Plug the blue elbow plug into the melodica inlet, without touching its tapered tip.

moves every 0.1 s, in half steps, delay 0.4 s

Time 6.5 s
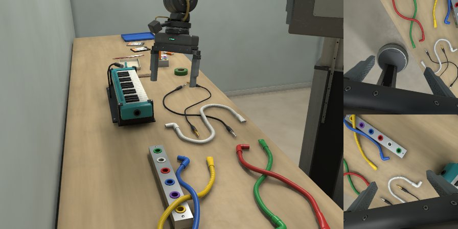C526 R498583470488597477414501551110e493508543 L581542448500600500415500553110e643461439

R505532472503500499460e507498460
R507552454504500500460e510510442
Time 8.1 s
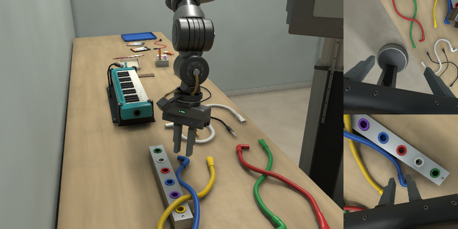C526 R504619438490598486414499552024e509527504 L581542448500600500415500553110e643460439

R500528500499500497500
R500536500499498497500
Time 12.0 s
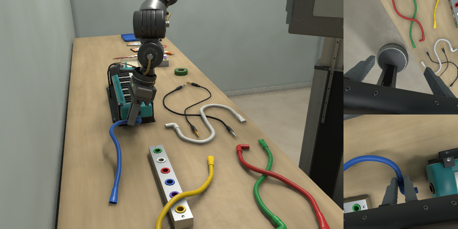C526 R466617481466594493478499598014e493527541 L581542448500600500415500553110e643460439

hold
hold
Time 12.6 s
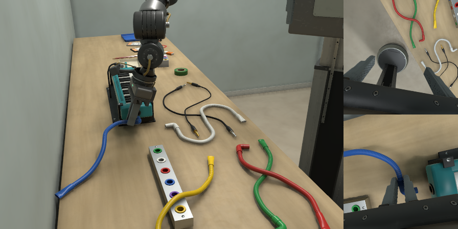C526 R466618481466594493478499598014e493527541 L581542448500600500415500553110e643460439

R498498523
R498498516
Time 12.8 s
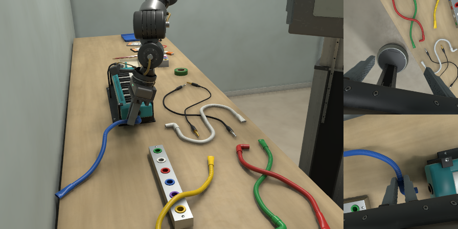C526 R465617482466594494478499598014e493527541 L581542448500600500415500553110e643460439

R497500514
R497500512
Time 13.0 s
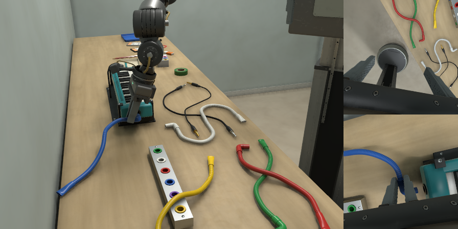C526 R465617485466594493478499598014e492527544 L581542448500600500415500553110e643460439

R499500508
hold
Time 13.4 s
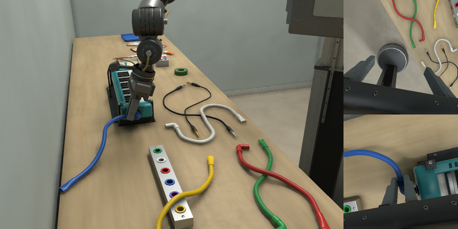C526 R464617489466594493478499598014e492527548 L581542448500600500415500553110e643460439

R498500510
R499500514
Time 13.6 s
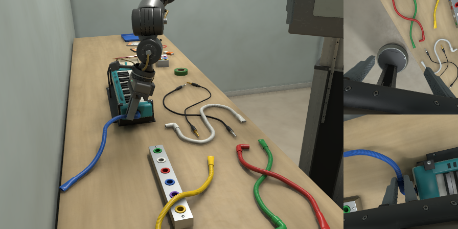C526 R464617489466594493478499598014e492527549 L581542448500600500415500553110e643460438

R497500518503498499500
R496500520504498500500e499494508
R496500520506498500500e499490502
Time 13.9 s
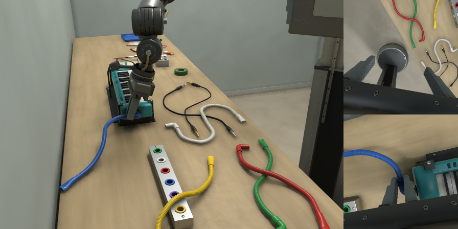C526 R464617489466594493478499598014e492527549 L581542448500600500415500553110e643460438

R497500525
R496502526506498500500
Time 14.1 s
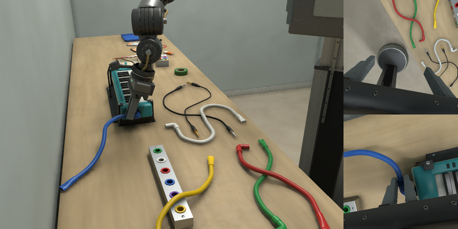C526 R464617490466594493478500598014e492527550 L581542448500600500415500553110e643460439

R498502527
R498502521502498501500
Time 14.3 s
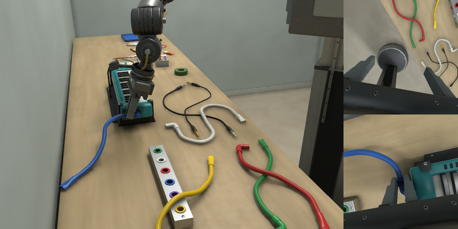C526 R464617491467594493477499597015e491526551 L581542448500600500415500553110e643460438

R498500521500500500500
R499502519
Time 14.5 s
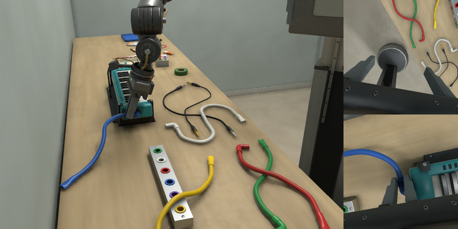C526 R464617491466594493477499597015e491525551 L581542448500600500415500553110e643460438

R499502513
R500502504
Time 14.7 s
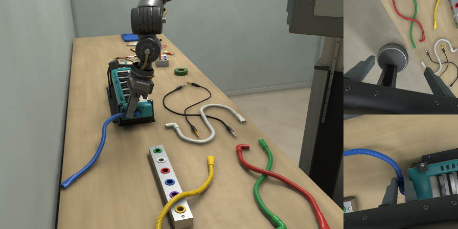C526 R464617492467594493476499597015e491525552 L581542448500600500415500553110e643460438

R502502501502502501500
R503502499
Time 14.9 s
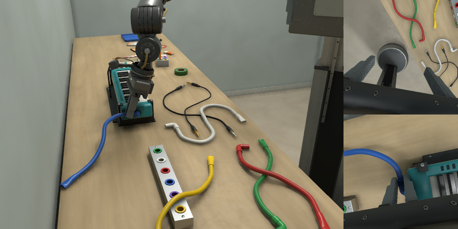C526 R464617492467594492476500597015e491525553 L581542448500600500415500553110e643460438

R503502499503502499500
R503502499
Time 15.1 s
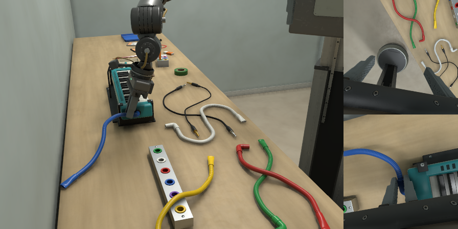C526 R464617492467594492476500597015e491525553 L581542448500600500415500553110e643460438

R503502497
hold
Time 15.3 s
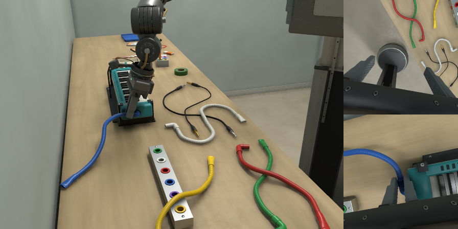C526 R464617492466594492477500597015e491526552 L581542448500600500415500553110e643460438

hold
R501500496498500499510
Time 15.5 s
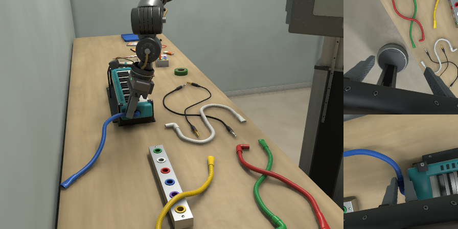C526 R464617492466594493477499597015e491526551 L581542448500600500415500553110e643460438

R501500496498500499506
hold
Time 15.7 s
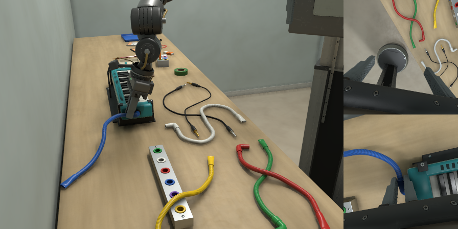C526 R464617492467594494477498597014e492526551 L581542448500600500415500553110e643460438

hold
R501500503
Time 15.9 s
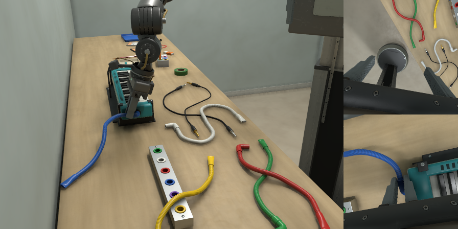C526 R464617492467594494477498597014e492526550 L581542448500600500415500553110e643460438

R504492501
R508480501
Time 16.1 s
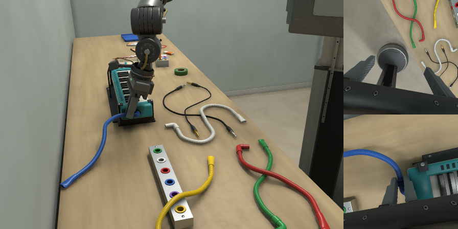C526 R464617491467594494477499597018e491526551 L581542448500600500415500553110e643460438

R514460501
R520448504
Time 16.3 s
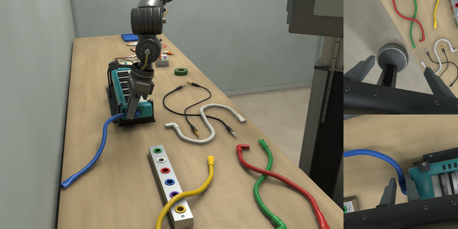C526 R464617491467594494477499597021e491526550 L581542448500600500415500553110e643460438

R520446504
R516456504
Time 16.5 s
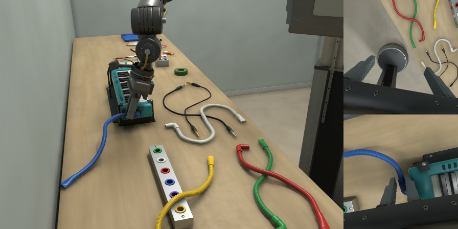C526 R464617491467594493477499597020e491526551 L581542448500600500415500553110e643460438

R508472501502500501500
R504488500
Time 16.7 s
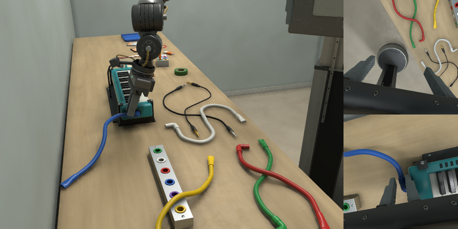C526 R465613491467594493477499597020e491524552 L581542448500600500415500553110e643460438

hold
hold
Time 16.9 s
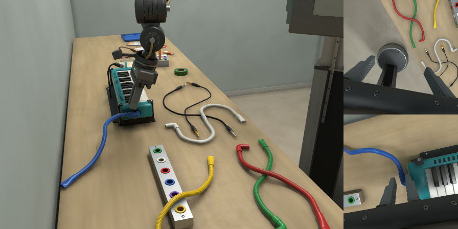C526 R467608492467594493477499597020e491522553 L581542448500600500415500553110e643460438

hold
R500500500500500500540
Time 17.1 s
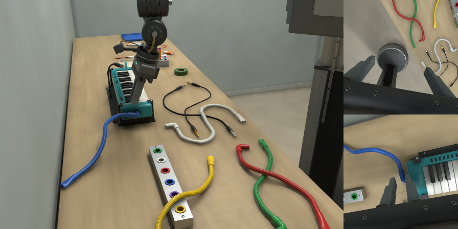C526 R468604492467594493477499597020e491520554 L581542448500600500415500553110e643460438

R500500500500500500540
R500500500500500500540
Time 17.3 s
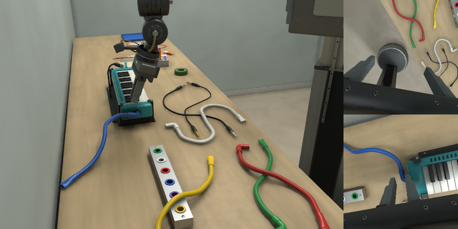C526 R468604492466594494477498597020e491520553 L581542448500600500415500553110e643460438

R500500500500500500540
R502500501500500500540
R502500501500500500540
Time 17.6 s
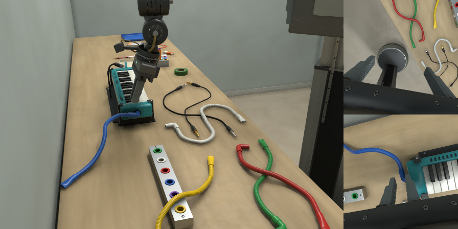C526 R468604492466594494477498597020e491520553 L581542448500600500415500553110e643460438

R500500500500500500540
R500498500500500500527
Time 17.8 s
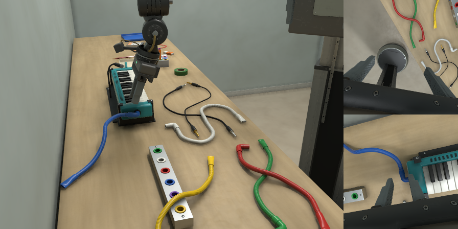C526 R468604492466594494477498597040e491520553 L581542448500600500415500553110e643460438

hold
hold
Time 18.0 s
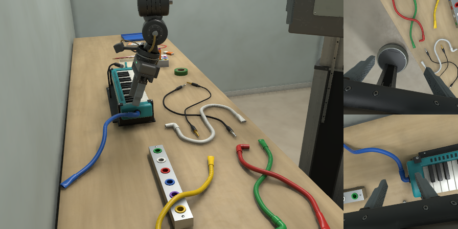C526 R468604492466594494477498597069e491520553 L581542448500600500415500553110e643460438

R500500500
hold
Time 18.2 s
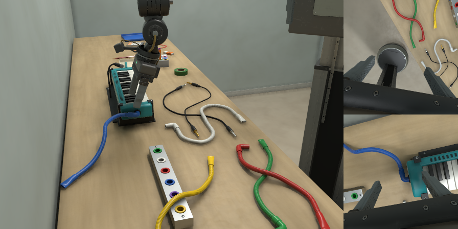C526 R468604492466594494477498597098e491520553 L581542448500600500415500553110e643460438

hold
R503478499500494500500
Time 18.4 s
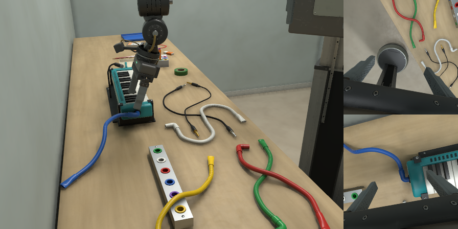C526 R469604492466594494477498597110e491520553 L581542448500600500415500553110e643460438

R504454500500486500500
R506432500500478500500e501458524
R506422500500476500500e502448527
R507432498500478500500e504446517
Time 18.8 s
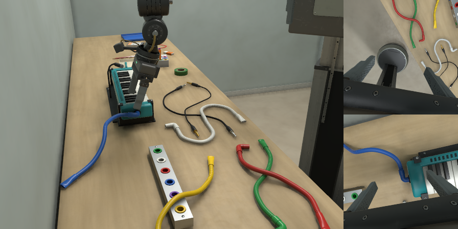C526 R468604492466594494477498597110e491520553 L581542448500600500415500553110e643460438

R505450498500484500500e505456510
R503474499500492500500
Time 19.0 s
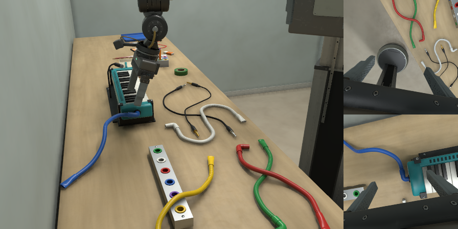C526 R469600492467594492473499596110e491518555 L581542448500600500415500553110e643460438

R500490500
hold
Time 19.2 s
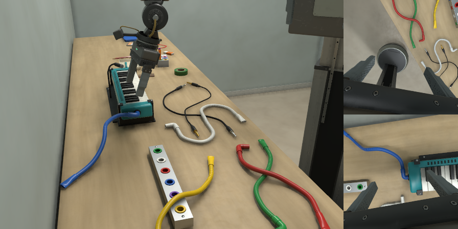C526 R469592492467594489465499594110e491513558 L581542448500600500415500553110e643460438

hold
hold
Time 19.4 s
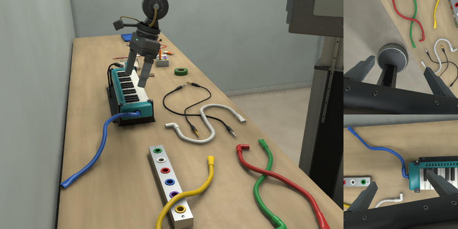C526 R470587492468594487459499591110e492508559 L581542448500600500415500553110e643460438

hold
hold
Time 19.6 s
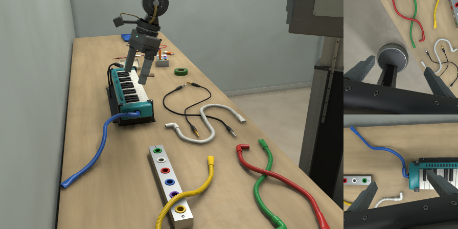C526 R470585492468594487458499591110e492507559 L581542448500600500415500553110e643460438

R500500500
hold
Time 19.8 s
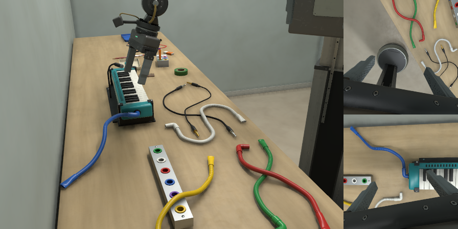C526 R470585492468594487458499591110e492507559 L581542448500600500415500553110e643460438

hold
hold
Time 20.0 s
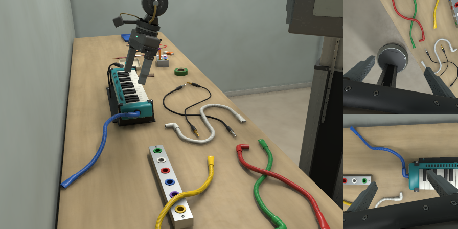C526 R470585492468594487458499591110e492507559 L581542448500600500415500553110e643460438

hold
hold
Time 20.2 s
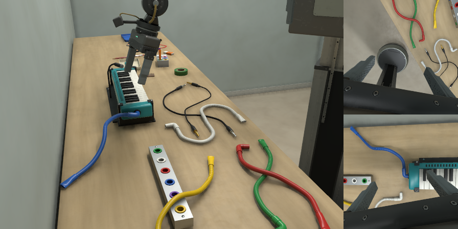C526 R470585492468594487458499591110e492507559 L581542448500600500415500553110e643460438

hold
hold
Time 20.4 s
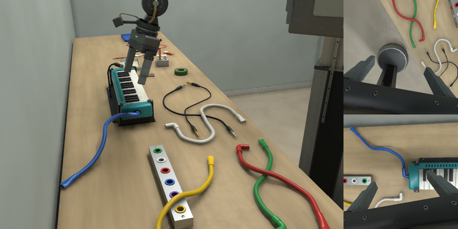C526 R470585492468594487458499591110e492507559 L581542448500600500415500553110e643460438

done
